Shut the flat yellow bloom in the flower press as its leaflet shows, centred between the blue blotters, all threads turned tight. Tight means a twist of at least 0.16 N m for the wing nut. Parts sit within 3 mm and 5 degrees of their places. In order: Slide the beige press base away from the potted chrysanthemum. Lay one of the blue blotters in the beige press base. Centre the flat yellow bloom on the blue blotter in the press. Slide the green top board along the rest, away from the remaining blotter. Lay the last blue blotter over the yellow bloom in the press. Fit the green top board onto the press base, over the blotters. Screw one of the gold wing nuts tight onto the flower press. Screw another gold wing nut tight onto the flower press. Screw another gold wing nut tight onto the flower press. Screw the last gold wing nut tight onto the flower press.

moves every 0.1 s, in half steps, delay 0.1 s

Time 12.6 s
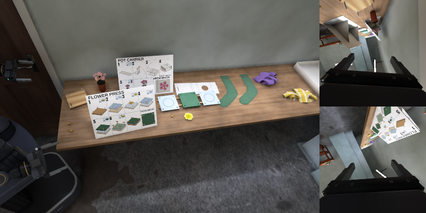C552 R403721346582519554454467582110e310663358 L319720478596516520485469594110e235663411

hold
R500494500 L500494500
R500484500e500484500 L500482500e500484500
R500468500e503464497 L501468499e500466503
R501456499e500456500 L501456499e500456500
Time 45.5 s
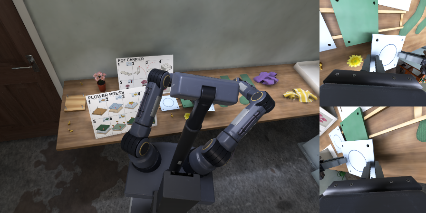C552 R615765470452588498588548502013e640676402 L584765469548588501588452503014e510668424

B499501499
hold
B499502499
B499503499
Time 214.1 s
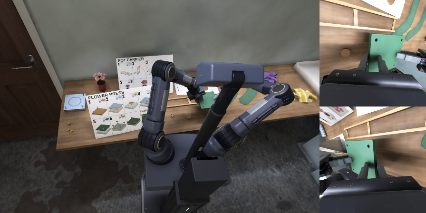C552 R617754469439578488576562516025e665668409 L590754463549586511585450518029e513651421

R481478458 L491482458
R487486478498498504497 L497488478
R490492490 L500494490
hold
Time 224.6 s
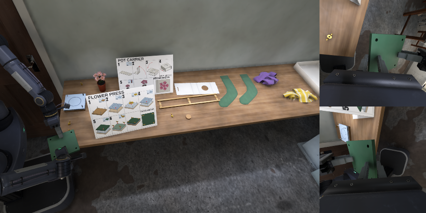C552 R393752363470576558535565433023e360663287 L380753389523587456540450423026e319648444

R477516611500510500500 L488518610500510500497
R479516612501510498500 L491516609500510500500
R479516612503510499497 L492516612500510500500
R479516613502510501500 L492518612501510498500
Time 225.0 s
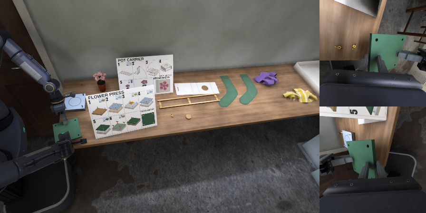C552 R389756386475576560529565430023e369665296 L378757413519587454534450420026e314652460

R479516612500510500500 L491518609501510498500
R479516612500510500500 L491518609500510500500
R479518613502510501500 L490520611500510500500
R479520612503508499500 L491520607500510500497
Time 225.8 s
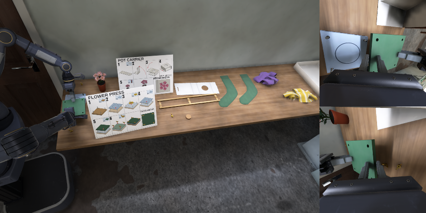C552 R382766434484576563518565426022e383670335 L375766462512587452521450416023e308664481

R479526607503510499500 L490526598500510500500
R480524597500508500500 L490524588501508498497
R486518576500506500500 L494520566501506498500
R488510551503504499500 L495512538498504499497
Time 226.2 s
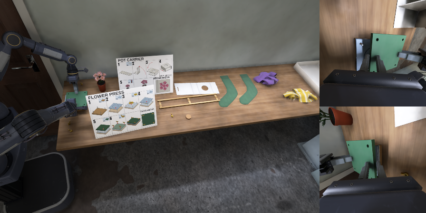C552 R378771455488576564513565425022e381674357 L373772484509587452516451414020e308673488

R492502527 L497504514
L499500497498502499497
R498496506
L501498490498500499497
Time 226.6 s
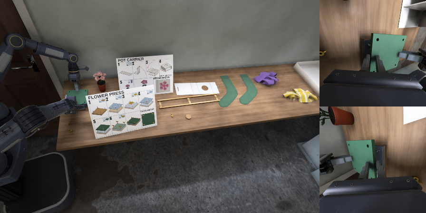C552 R377773459489576564512565425022e379675363 L373773489508587452514451414017e309677490

hold
L500498487498500499497
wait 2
R498496506502500501497
hold
R498496506503500499500
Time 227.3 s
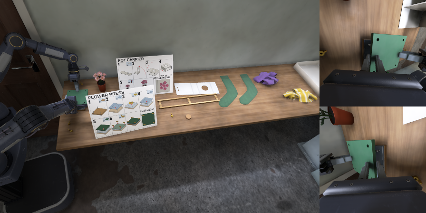C552 R377773459489576564512565425021e379675363 L373773489508588452514452414015e309676490

hold
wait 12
L498498489
R496496505 L496498488
R492498506 L492500487
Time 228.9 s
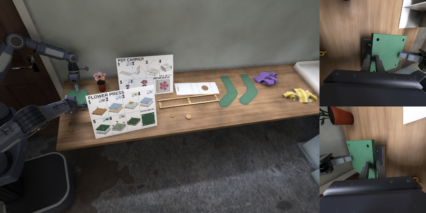C552 R377773459489576564512565425021e379675364 L373773489508588452514452414015e309676490

R490500505 L490500486
R488500504 L489500488497500501500
R488500504 L490502486
R488500504504498501500 L488502485498500499497
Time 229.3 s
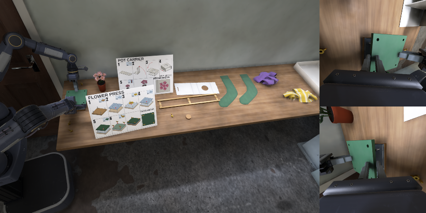C552 R375773459489576564512565425021e379675364 L371774489508588452515452414015e308676490

R488500504 L488500487
R488500504 L490500486
R488502504 L489502488497500501500
R488502504 L488502487
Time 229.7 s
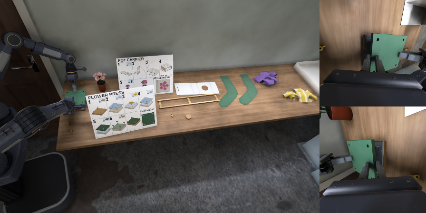C552 R373774458488575565513566426021e379676364 L368774489509588453515452413015e306675491

R490502505 L490502486
R492504506 L492504487
R494506506503500499500 L496506486498500499497
R498508506 L498508487
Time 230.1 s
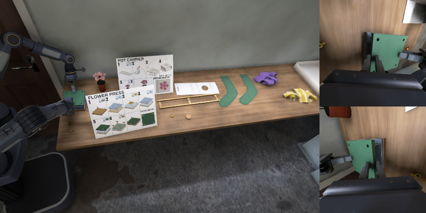C552 R371776458488575565513566426021e379676364 L366775489508588453515453413013e306675491

R498508506 L501508485
R498508506 L501510485
R498508506 L501510485
R498508506 L500508487
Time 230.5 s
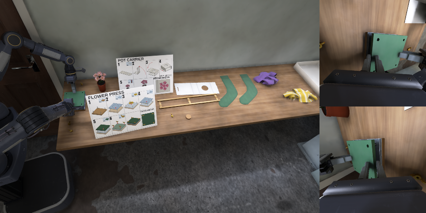C552 R371778458488575565513566426021e380678365 L366778489508588454516453413013e306676491

R498504506 L500506487
R498500506
L501500485
hold
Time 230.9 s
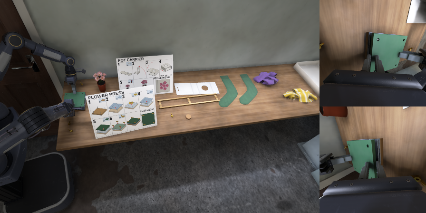C552 R371780458488575565513566426021e381679365 L366780489508588454516453413013e306677492

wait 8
R500496506503500499509 L500498487496500501509
hold
hold
R499498504
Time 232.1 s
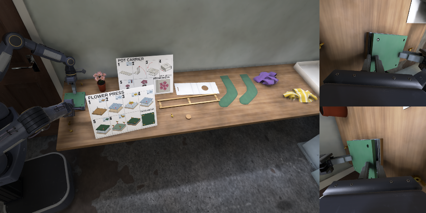C552 R371780459488575565513566426024e381679365 L366780488508588453516452414018e307677492

hold
hold
hold
hold
R499498496 L499496496
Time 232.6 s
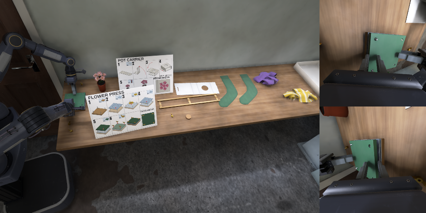C552 R371780459489575565513566426030e381680366 L366780488508588452516452414022e307677492

R500498494 L498496499
R500494487 L497490503
R502486482 L496480505
R504478476 L498470506503504497519
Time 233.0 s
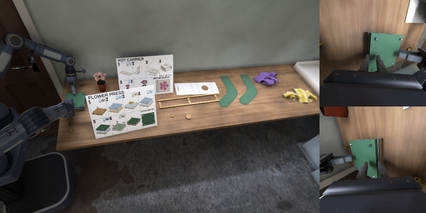C552 R371779458489575565513566426030e381679365 L366778488508587452516451414021e306677492

R504472472 L499466508510510497500
R503474473 L500470511518518496500
R502480482 L501480520527530495500
R501488490 L503494527536540496500
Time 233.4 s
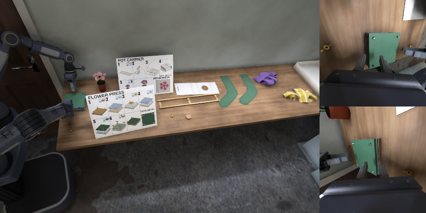C552 R372774453489575566513566426030e381675359 L366772491506591460505460409040e305672489

L504500531540546495500
L503504529541548498500
L504506531542550502500
L504508531540552506500
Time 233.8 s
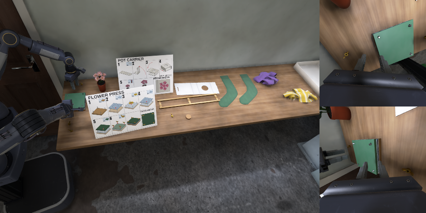C552 R373773452489575565513566426030e381674358 L367773498499599488471488405040e308667484

L502508530539552510500
L503508529538550513500
L503508527536550517500
L503510527537548522500
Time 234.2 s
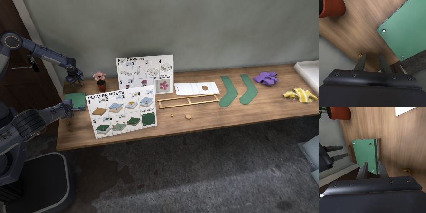C552 R373773452489575565513566426030e381674358 L368775505492598518437509423040e315666478

L503508527536548525500e545516474
L501508526534546529500
L501508526534542531500
L503506522528536529500
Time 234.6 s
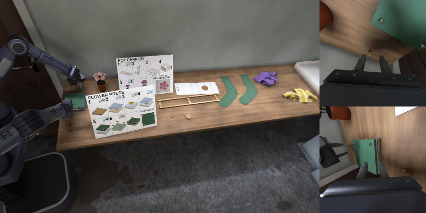C552 R373773452489575565513566426030e381674358 L369778511485587547412509454040e325668472

L503504516523528525500
L500502511515520516500
L499500504508510507500
L498498499503502503500
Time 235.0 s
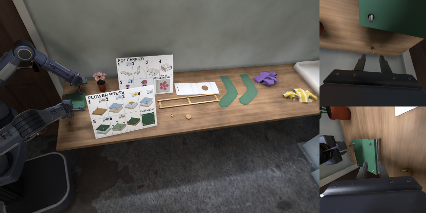C552 R373773452489575565513566426030e381674358 L370779515482576562404500473040e333672466

hold
hold
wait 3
R499498496 L499498496
hold
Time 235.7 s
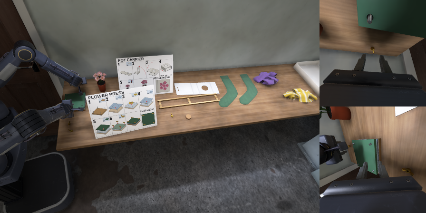C552 R373773452489575565513566426030e381674358 L370779515482575563404499473040e333673466

hold
hold
L495504509
L491512520
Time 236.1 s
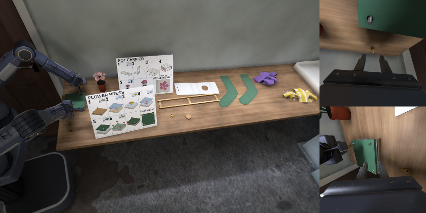C552 R373773452489575566513566426030e381674357 L370779515482575563404499473040e333673466

L489522530503500499500
L490528535
L491530526
L495528515502500501500
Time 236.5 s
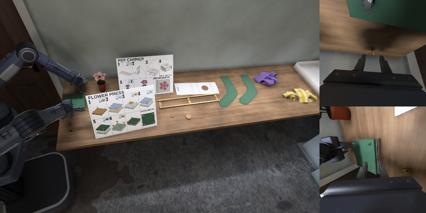C552 R373773452489575565513566426030e381674358 L368784522482575564404500472040e334676468

L497522503
L498514499
L498506499
hold
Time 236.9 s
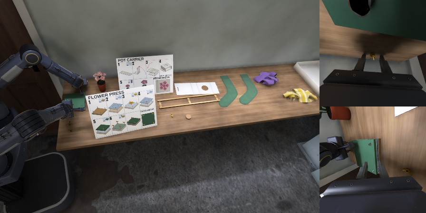C552 R373773452489575565513566426030e381674358 L367789523481574564404500473040e336681469

hold
L501498498501500498460
hold
L499498497
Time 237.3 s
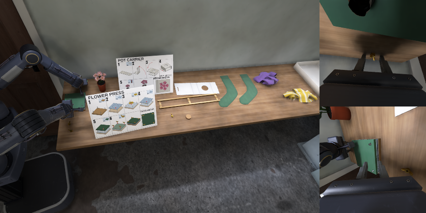C552 R373773452489575565513566426030e381674358 L368789523482574564404500473040e336681470

hold
hold
hold
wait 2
R501496490 L499490497
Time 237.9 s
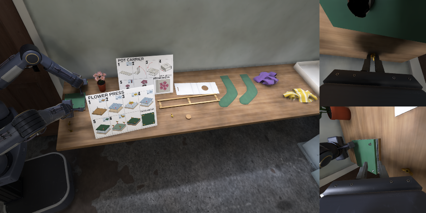C552 R373773452489575565513566426030e381674358 L367789523482574564404501473012e336681469

R505490480 L498480495
R511480468 L496464486498494499500
R518472455 L493452472496484499500
R519466447 L487444448496470499500
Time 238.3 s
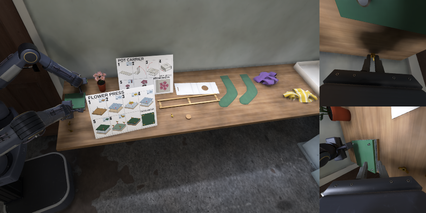C552 R374771448489575565513566426030e381672353 L367785522481575564404501471012e335678469

R522464444 L481442428494458498500
R523464442 L477446409496450499500
R521468442 L475456398497446501500
R523472442e501494432 L476474394501444504500
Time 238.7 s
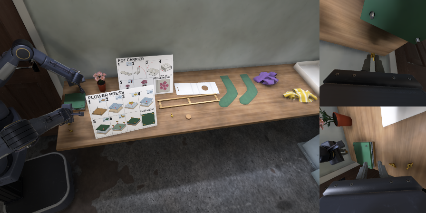C552 R379764436489575566513567426030e381667340 L364774508466577553417501445012e332670464

R523476442e500498434 L476490396502444505500
R519484452e497498448 L478504412504454506500
R513490464e496500464 L483512434504466506500
R507494479e499500480 L490510462501480503500
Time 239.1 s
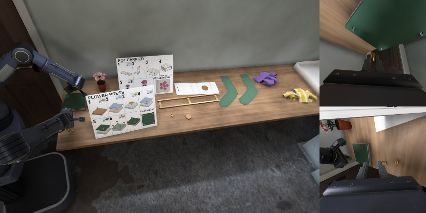C552 R384759424489575566513566426030e380665326 L359771486446575537443500418012e336670459

L495506483500492500500
R499498497
hold
hold
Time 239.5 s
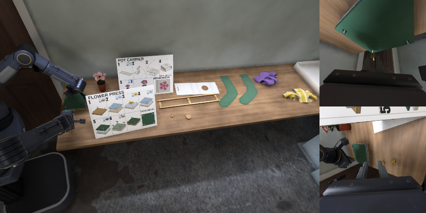C552 R385758422489575566513567427030e379665323 L358772481442574533451500413012e338672457

hold
hold
hold
L497500501
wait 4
L496500501
L490502503
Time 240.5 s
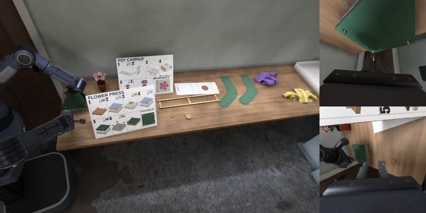C552 R385758421489575566513566426030e379665323 L358773481442574533451500413012e338672457

L490502505
L490502505
L490502505
L490502505
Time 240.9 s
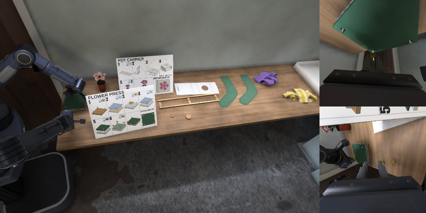C552 R385758421489575566513566426030e379665323 L356773482442574533451500413012e338672458

L488502504
L488502504
L490502503
L490502503
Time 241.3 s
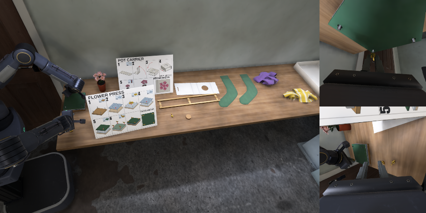C552 R385758421489575566513566426030e379665323 L354774484442574533451500413012e337671459

L490504505
L488504504
L490502503
L493502502
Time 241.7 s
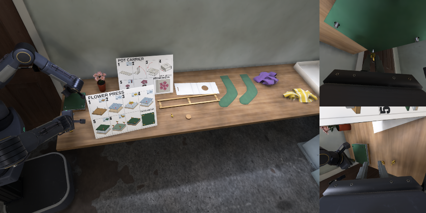C552 R385758422489575566513566426030e379665323 L352775484442574533451500413012e336671460

L496504501
L497504501
L498504499
L498506499
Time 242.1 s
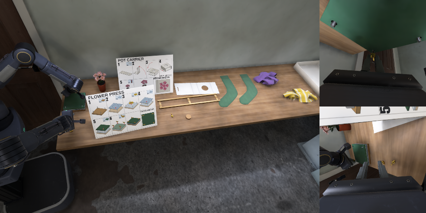C552 R385758421489575566513566426030e379665323 L352776485442574533451500413012e337671460

L498508499
L500506500
hold
hold
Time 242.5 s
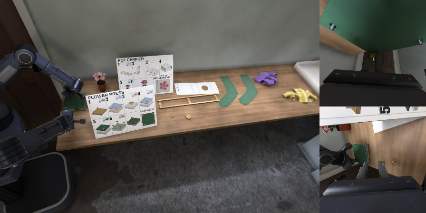C552 R385758421489575566513566426030e379665323 L352778485441574533451500413012e337672460

hold
R497500503500498500470 L498502499501500498528
R495502509 L498500499
R493504519502498501500 L498496499
R491506524502496501500 L498490499
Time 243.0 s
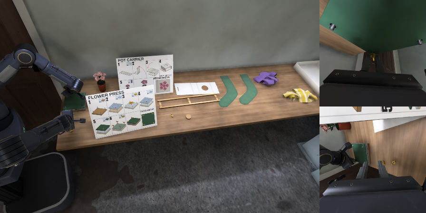C552 R385759423488575565514567427030e380665324 L352778485442574533451500413022e337672460

R489506530502496501500 L498478499503498499500
R489506532502496501500 L498468499506492496500
R489506532502496501500 L499466497511480487500
R489506532502496501500 L499468497518468479500
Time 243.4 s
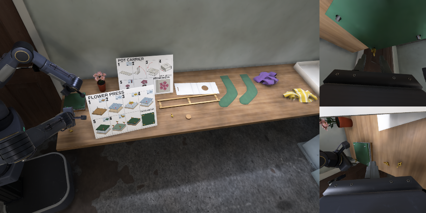C552 R383760430485574566516568428000e382668329 L352773485442575533455504411040e335669460

R489506532502496501500 L499476497527454471500
R489506532504494501500 L501482498532442465500
R490506533 L500484500533434461500e476474496
R488506534502496501500 L501486498533430461500
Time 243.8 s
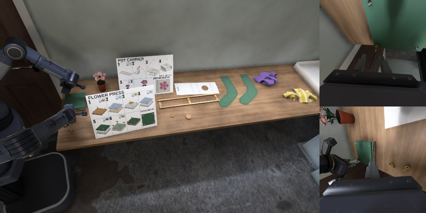C552 R381762437482572567518569430000e384672335 L352768485450582528495530405040e331663457

R488506534502496501500 L499486497530430464500
R489506532504496501500 L499486497527430465500
R491506531504496499500 L498486499525428464500
R489506532503496499500 L500486500525426466500
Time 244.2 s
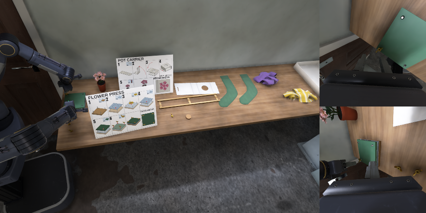C552 R379764445479571568519571432000e386675341 L352765485459589523552543426040e325657455

R489506532502494501500 L498488499521424469500
R490508533 L498492499520424469500
R490508533504496501500 L498498499517424470500
R489508532504496501500 L496504499515422471500
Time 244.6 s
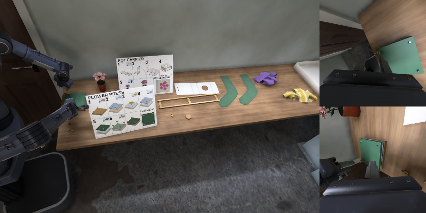C552 R377766452477570568521572433000e387679347 L352763485470594517591533475040e320652453

R489510530502496501500 L498510499512420472500
R489510530503496499500 L501514498511422474500
R489510530504496499500 L501516498509420476500
R490510528504496501500 L501514496506420477500
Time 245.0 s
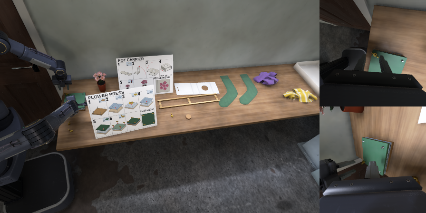C552 R375768459474568568523573436000e388684353 L352766485481598511593514535040e319650451

R489512530502496501500 L501514496504418478500
R489512530502496501500 L501514496501420479500
R492514527504496501500 L499514497498422482500
R493512525504496499500 L501512498497428484500
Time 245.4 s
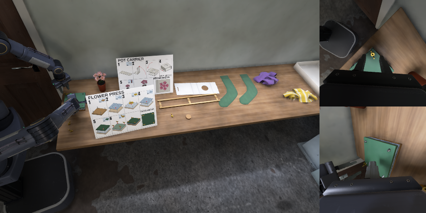C552 R373771466471567569524574438000e388689359 L353770484493600505555500583040e319650450

R493510519 L501510496496444488500
R493506513502498501500 L499506497497462490500
R496502505 L499502497498480495500
R498500499 L501498498501492498500
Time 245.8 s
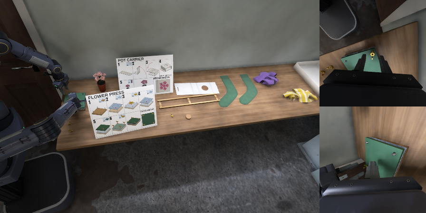C552 R372773470469565569525576440000e388694362 L353772484500600501521499598040e319650451

hold
hold
hold
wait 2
L499498496
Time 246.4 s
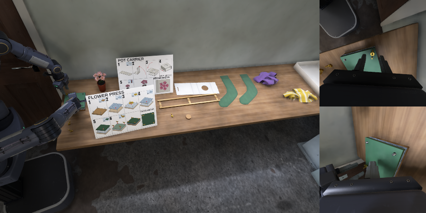C552 R372773470470565569525576440000e388694363 L353772484500600501519499598040e319650451

hold
hold
hold
L496508499498500499500
L496518499
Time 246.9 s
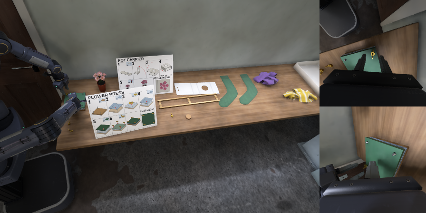C552 R372773470470565569525576440000e388694363 L353772484500600501519499598040e319650451

L498524499
L499526497499500502500
L499522497
L498514499
